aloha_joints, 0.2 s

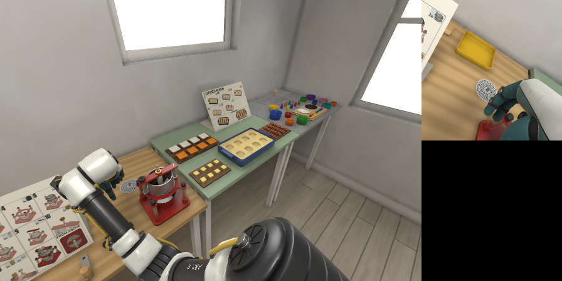R joints 33 -1 95 -18 -94 22, 563 -270 236, 0 1 -100, 88 -47 0, 39, tips 15 20 124, 24 74 125, 6 74 125, -10 40 66, -21 39 60. Torso joints 445. Base. Camera 39 -79 747, 43 -71 -56, -86 -52 0
[0.576, -0.025, 1.657, -0.311, -1.641, 0.385, 0.41, 0.015, 0.020, 0.124, 0.024, 0.074, 0.125, 0.006, 0.074, 0.125, -0.010, 0.040, 0.066, -0.021, 0.039, 0.060, 0.445, 0.000, 0.000, 0.000]

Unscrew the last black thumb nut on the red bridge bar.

[0.620, -0.019, 1.563, -0.485, -1.695, 0.647, 0.41, 0.015, 0.019, 0.124, 0.024, 0.075, 0.125, 0.006, 0.075, 0.125, -0.010, 0.040, 0.066, -0.021, 0.039, 0.060, 0.445, 0.000, 0.000, 0.000]
